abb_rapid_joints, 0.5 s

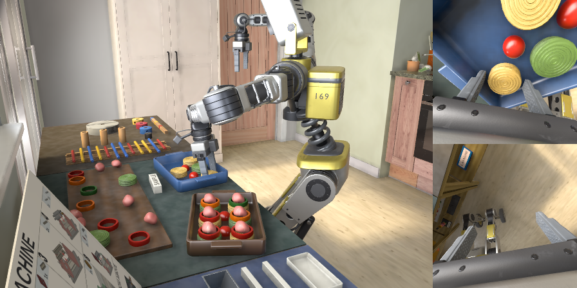R joints -10 128 28 110 -50 90 -147, 349 -308 311, 0 0 -100, 0 -100 0, 110. L joints 86 80 -107 133 -96 81 58, 257 293 28, -17 -1 -98, 9 -100 0, 69. Torso joints 348. Base. Camera -219 1364 502, 37 -88 -30, -92 -38 -2
T_ROB_R: MoveAbsJ [-9.7,127.8,28.4,110.0,-49.9,90.2,-147.0], vmax, fine, tool0;
T_ROB_R: g_MoveTo 110.0;
T_ROB_L: MoveAbsJ [86.0,80.1,-106.8,133.3,-96.4,80.9,58.4], vmax, fine, tool0;
T_ROB_L: g_MoveTo 69.1;
Set_torso [347.5];
Set_base [0.0,0.0,0.0];

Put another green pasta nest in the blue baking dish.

T_ROB_R: MoveAbsJ [-9.8,127.9,28.5,109.9,-49.8,90.1,-147.0], vmax, fine, tool0;
T_ROB_L: MoveAbsJ [90.3,81.5,-101.8,130.4,-90.9,86.0,53.6], vmax, fine, tool0;
